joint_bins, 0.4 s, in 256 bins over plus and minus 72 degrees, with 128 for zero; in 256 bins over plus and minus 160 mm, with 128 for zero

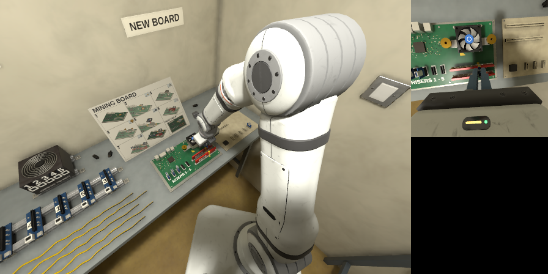R joints -36 19 129 -11 18 -6, 436 254 98, 25 11 -96, 76 -63 13, 6. Torso joints 524. Base. Head 11 51. Camera -2 165 694, 62 12 -78, 20 -98 0

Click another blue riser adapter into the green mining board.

107 131 125 138 136 140 0 128 128 128 128 128 128
